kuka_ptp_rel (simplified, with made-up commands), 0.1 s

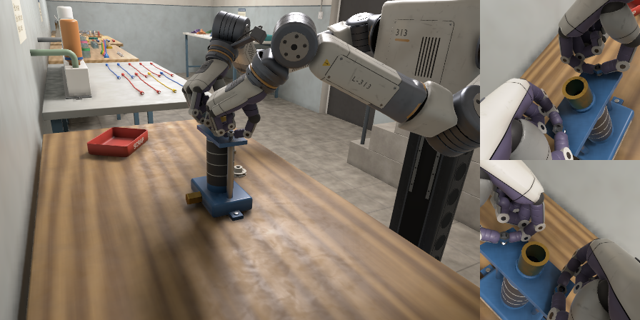R joints 66 28 -51 86 53 -77 38, 669 -100 916, -4 21 -98, 98 18 0, 2, tips 17 34 106, 18 57 107, 6 45 63, -10 43 56, -22 42 51. L joints 68 9 -42 64 60 -79 0, 682 -1 915, -14 -16 -98, -76 66 0, 2, tips 17 -34 106, 18 -57 107, 6 -45 63, -10 -43 56, -22 -42 51. Torso joints 592. Base. Camera 1021 542 1136, -51 -77 -38, -84 55 3

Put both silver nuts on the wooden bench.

R: PTP_REL {A1 0.36, A2 -0.04, A3 0.13, A4 0.00, A5 0.20, A6 -0.39, A7 0.00}
R: GRIP(0.0)
L: PTP_REL {A1 0.46, A2 -0.05, A3 0.12, A4 -0.01, A5 0.11, A6 -0.43, A7 0.17}
L: GRIP(0.0)
